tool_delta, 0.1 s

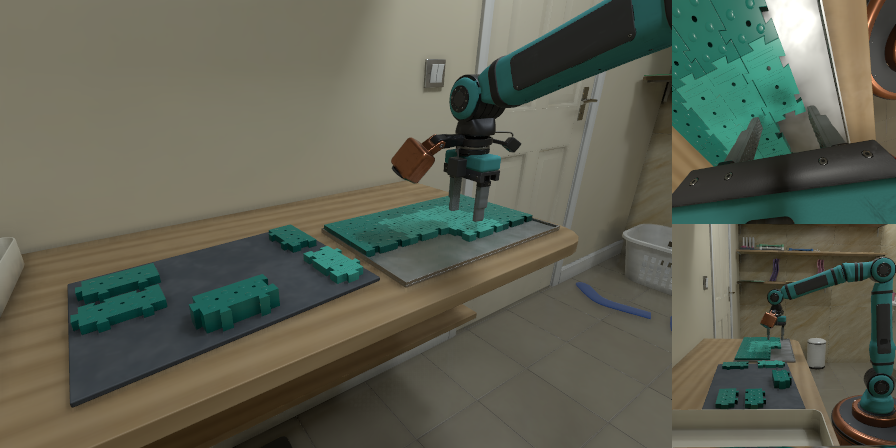R 269 253 721, 0 100 0, 37 0 -93, 65. Camera 316, -1 36 93, 100 2 0

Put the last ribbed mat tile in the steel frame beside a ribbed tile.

R431506497500500533500
